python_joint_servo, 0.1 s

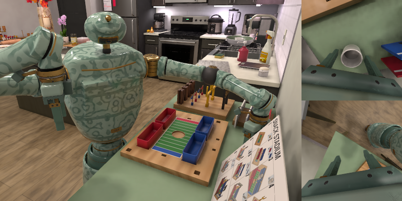R joints 129 59 -82 115 -121 142 111, 429 -272 272, 1 0 -100, -97 26 -1, 71. L joints 97 44 -86 56 119 -104 45, 639 408 32, 0 0 -100, 0 100 0, 80. Torso joints 210. Base. Camera 1009 -336 566, -77 49 -41, 54 84 0
right.servo_j([2.255, 1.025, -1.438, 1.999, -2.104, 2.473, 1.935])
right.gripper.move(0.071)
left.servo_j([1.696, 0.773, -1.495, 0.980, 2.078, -1.822, 0.778])
left.gripper.move(0.080)
torso.move(0.210)
base.move(0.000, 0.000, 0.000)

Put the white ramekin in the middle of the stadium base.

left.servo_j([1.696, 0.773, -1.496, 0.983, 2.079, -1.823, 0.781])
left.gripper.move(0.055)
